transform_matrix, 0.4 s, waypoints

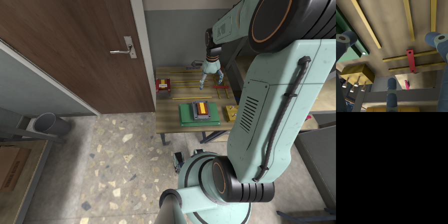R 456 -101 951, -13 -15 -98, 61 -79 4, 110, tips 0 -65 148, 54 31 148, -53 31 148. Base. Camera 33 202 1492, 42 -6 -91, -13 -99 0
matrix: 0.781 0.610 -0.133 0.456 0.592 -0.792 -0.153 -0.101 -0.199 0.041 -0.979 0.951; gripper: 0.110; thumb: 0.000 -0.065 0.148; index: 0.054 0.031 0.148; middle: -0.053 0.031 0.148
base: 0.000 0.000 0.000

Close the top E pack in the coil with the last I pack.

matrix: 0.854 0.507 -0.119 0.546 0.504 -0.862 -0.058 -0.122 -0.132 -0.010 -0.991 0.915; gripper: 0.123; thumb: 0.000 -0.070 0.147; index: 0.061 0.035 0.147; middle: -0.060 0.035 0.147
